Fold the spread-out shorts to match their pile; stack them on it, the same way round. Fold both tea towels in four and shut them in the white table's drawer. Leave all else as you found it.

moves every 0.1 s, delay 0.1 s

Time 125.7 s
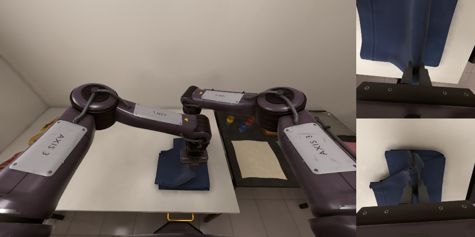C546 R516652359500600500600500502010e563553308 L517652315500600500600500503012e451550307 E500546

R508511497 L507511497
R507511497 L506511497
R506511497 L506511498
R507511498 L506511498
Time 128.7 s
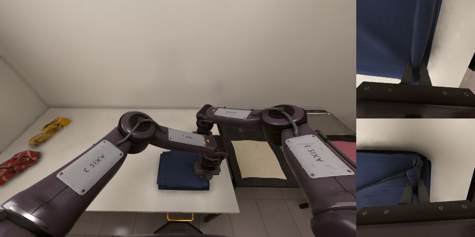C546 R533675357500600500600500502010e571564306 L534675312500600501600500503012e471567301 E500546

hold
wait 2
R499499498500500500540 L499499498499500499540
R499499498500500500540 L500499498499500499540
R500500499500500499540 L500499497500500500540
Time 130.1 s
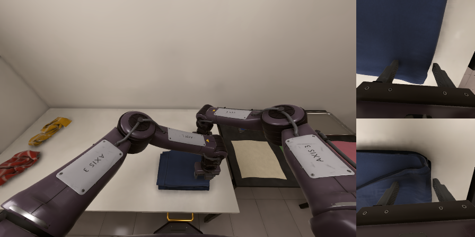C546 R533675357500600500600500502075e571564306 L534675312500600500600500503075e471567301 E500546

hold
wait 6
R500494498 L499494499
R500487498 L499487499
R499480499 L499480499
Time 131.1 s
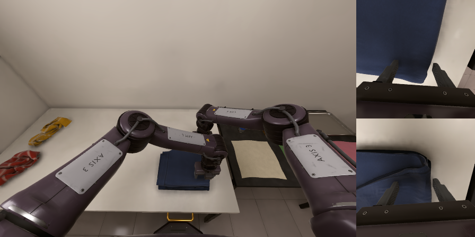C546 R533673357500600500600500503075e572564306 L534673312500600500600500503075e471567301 E500546

R499476499 L499476499
R499473499 L498474498
R499474498 L498474499
R499479498 L498479499
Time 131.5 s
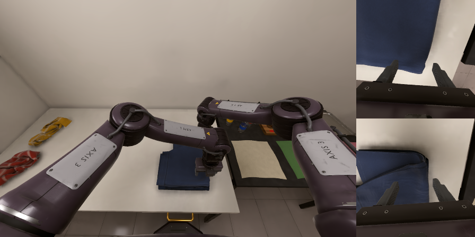C546 R533663357500600500600500502075e575558306 L534663312500600500600500503075e468561303 E500546

R499485499 L499485499
R500491499 L499492499
hold
L499499499
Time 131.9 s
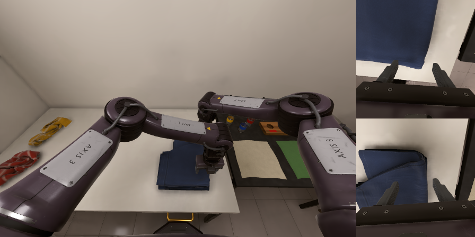C546 R534657357500600500600500502075e577554306 L534658312500600500600500503075e467558304 E500546

hold
R499499498500500500494 L498499498500500500494
R500497495500503500500 L490497498500497500500
R501495491500508500494 L481495497500493500494
R503492487500512500500 L470493495500489500494
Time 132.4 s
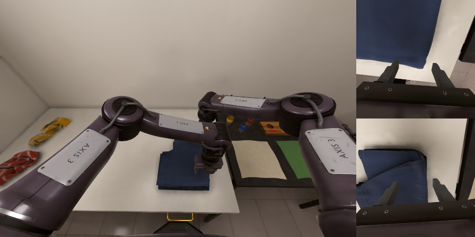C546 R534657356500600500600500499069e577554306 L531657311500600500600500506069e465557304 E500546

R505491483500515499494e512494496 L461491494500485500494
R505490481500516500500e515494495 L458490493500484500500
R505491480500517500494e517500494 L458491492500484500494
R507492479500517500494 L460493491500484500494
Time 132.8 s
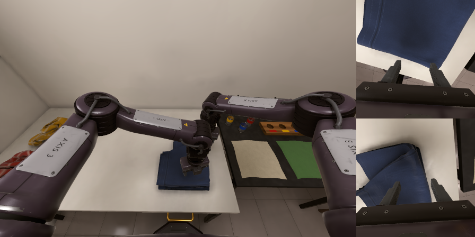C546 R536653349500600500597500476063e585552303 L515653309500600500596500528063e450556307 E500546

R508494478500517500494 L460494490500484500500e461494498
R507494478500517500494 L460494490500484500494e465487497
R507496476500516500493 L460496490500484500500e464490495
R507496476500516500500 L460497490500484500500e463497492
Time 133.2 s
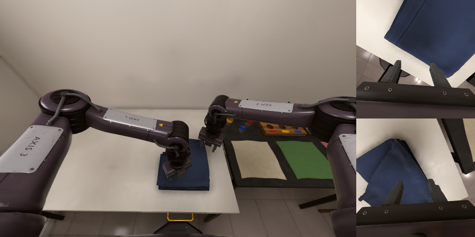C546 R540651340500600500588500452050e593552299 L498651305501600501586499551059e432553306 E500546

R507496477500517500500 L460497490500484500493e463499490
R507499475499517499500 L460499488499484501500
R508499474499516500500 L461500488499484500500
R508499474500516500500 L462500487500484500500
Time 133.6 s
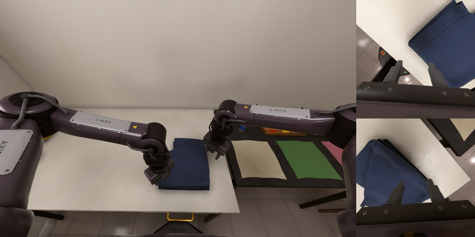C546 R543650329500600500573500431050e601553295 L481650301500600500571500570057e415552301 E500546

R509500472500517500500 L462500486500484500500
R510501471500517500500 L462501485500483501500
R510501470500516500500 L462501485500483501500
R510501469500516500500 L462502484500484500500e465497470
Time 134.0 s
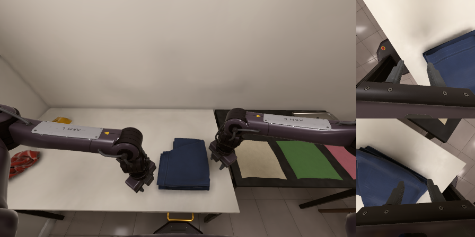C546 R548650318500600500553500415050e609555288 L464650295500600500551500586050e398553292 E500546

R511502469500517500500 L462502484500484500500
R511503468499517500500 L464503483500483500500
R511503468499516500500e514500483 L465503483500484500500
R509503474500513500500 L471503486500487500500
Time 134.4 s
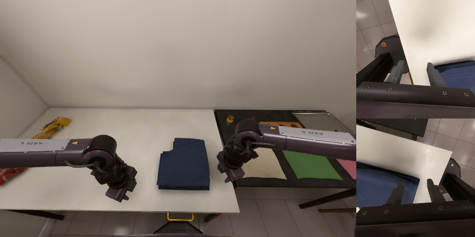C546 R553651304500600500530500404050e616557281 L448651288501600500528499596050e383553276 E500546

R507503481500509500500 L479503490500491501500
R504502489 L489502494499495501500
R502501497500501500500
L501499500500500500500
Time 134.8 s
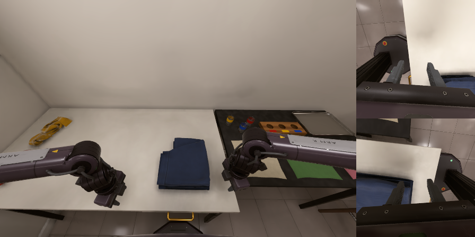C546 R555652298500600500519500402050e620557276 L440653285500600500516500599050e376554264 E500546

R500499499
hold
B500503500
B501510500
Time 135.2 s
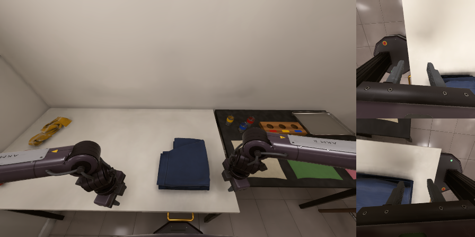C546 R555652298500600500519500402050e620557275 L441652284500600500516500599050e376554263 E500546

L499500499 B501517500
B502524500
B502530500
B503537500
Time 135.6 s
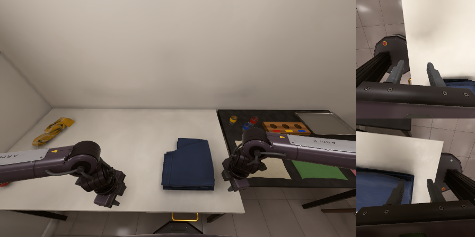C546 R555652298500600500519500402050e621557275 L440652284500600500516500599050e377554263 E500546

B503542500
L499500499 B504547500
B504551500
B504555500
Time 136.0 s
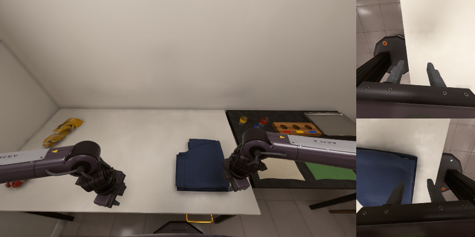C546 R555652298500600500519500402050e622557275 L440652284500600500516500599050e378554263 E500546

B504558500
B505561500
B505564500
B505565500
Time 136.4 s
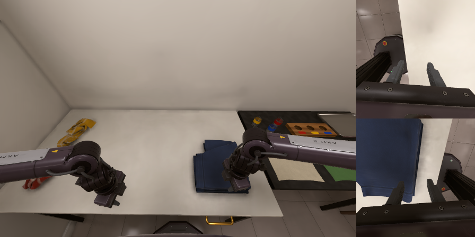C546 R555652298500600500519500402050e623557275 L440652284500600500516500599050e379554263 E500546

B504565500
B504564500
B505563500
R501500499 B505562500
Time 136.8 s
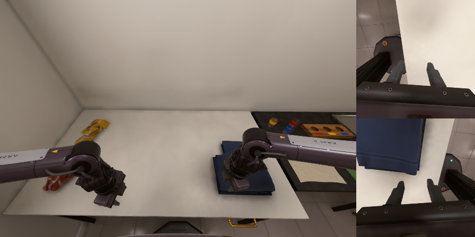C546 R556652298500600500519500402050e624557275 L441653284500600500516500599050e380554263 E500546

B504559500
B504556501
B504552501
B504547500
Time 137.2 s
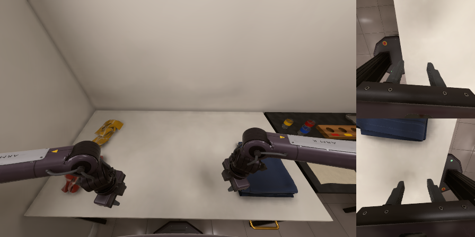C546 R556652298500600500519500402050e624557275 L441653284500600500516500599050e380554263 E500546

B503542499
B503537500
B502531500
B502524500
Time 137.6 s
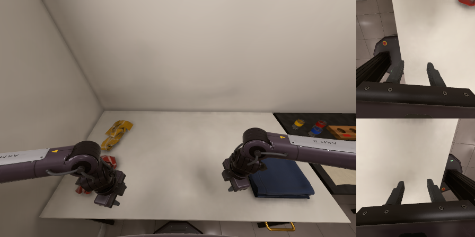C546 R556652298500600500519500402050e623557275 L441653284500600500516500599050e379554263 E500546

B501518500
B501511500
hold
hold
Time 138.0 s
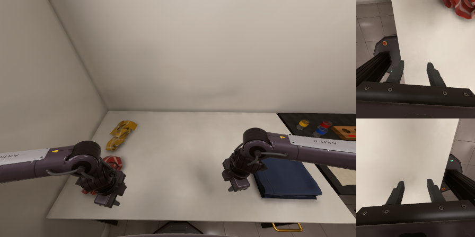C546 R556652298500600500519500402050e622557275 L441653284501600500516500599050e378554263 E500546

hold
hold
hold
hold
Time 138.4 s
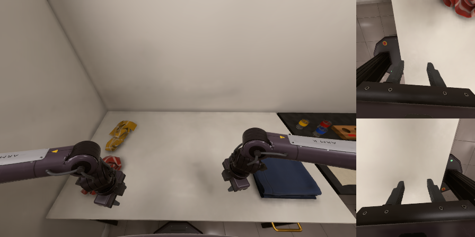C546 R555652298500600500519500402050e620557275 L440652284500600500516500599050e376554263 E500546

R495499505501503501494 L502499507500497499494
R491499513501507503500 L507498516501493499500
R487499521502511504494 L511498527501490499494
R484499527502514505500 L513498534501487498500
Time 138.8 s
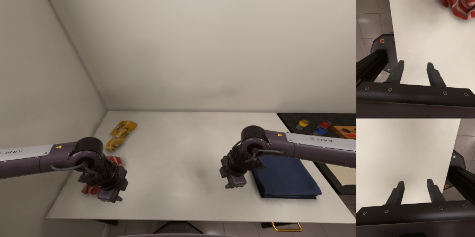C546 R553652302497600501511502401050e620557277 L442652290501600501509499600046e377553266 E500546

R481498529502515506496 L513497536501486498494
R480498529503516506500 L513497536501486498500
R481498528503516505500 L513497536501486497494e515496521
R481498528503515505500 L514497536501486497500
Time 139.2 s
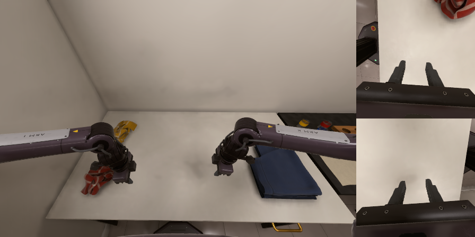C546 R544652315490599506488505401044e615558281 L448651305504600502488499599044e383553274 E500546

R481498528503515506500 L514496536501486498494
R481498529503516506500e489502512 L514497536501486498500
R482498529503516505500e488501513 L513497536501485498500
R482497529503515505500 L513497536502485498500
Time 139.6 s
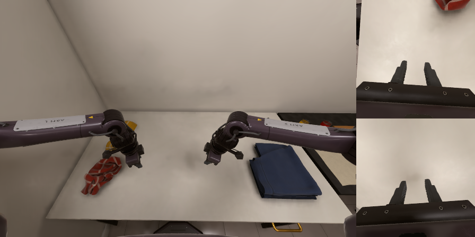C546 R536651328484598513464507407040e610560286 L454650322507600504467498594038e389553283 E500546

R482497529503515506500 L512497536502486498500
R482497529503515506500 L513496536501486497500
R481498529503515506500 L513497536501486497500
R482498529503515505500 L513497536501486498500
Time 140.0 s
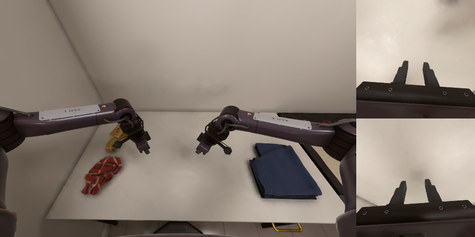C546 R527650341480596521443506418040e605562291 L459649339509599507447499584032e397554290 E500546

R482497529503516505500 L513497536502486498500e525501518
R482497529503516506500e482503512 L513497536502486498500
R482498528503515506500e482504511 L513496536501486498500
R483497528503514505500 L513496535501486498500
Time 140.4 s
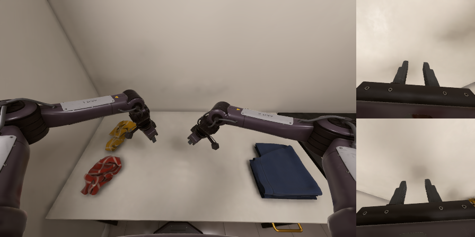C546 R519650354478593530425503434040e597565296 L465648355510599511430499571032e407554297 E500546

R486498522502512504500 L510497528501489498500
R490498516502509503500 L507498519501492499500
R495498507 L504498509
L501498501501499500500
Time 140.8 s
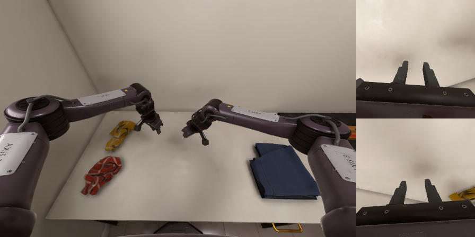C546 R514649363478591536415500447040e591567299 L469647366510599513420501559032e416556301 E500546

hold
hold
hold
L500500499
R501500499
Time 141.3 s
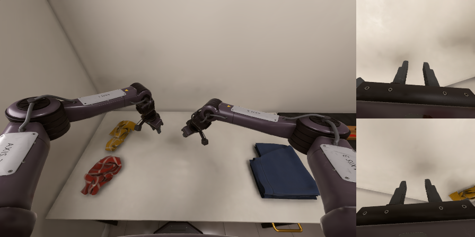C546 R513649363478591536415500447040e590567299 L469647367510598514419500559032e417556302 E500546

R501500499 L501500498
L501500498
hold
hold
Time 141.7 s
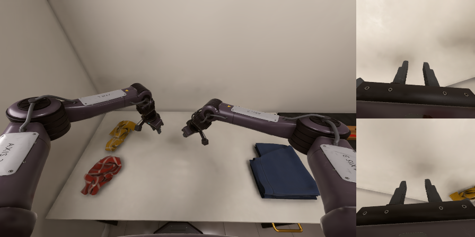C546 R514649363478591536415500447040e590567299 L469647367510598514420500559032e417556302 E500546

R491499502 L491499501
R481499504 L481499503501499499500
R471500507 L470499506
R463500509500499500500 L462500508501499499500
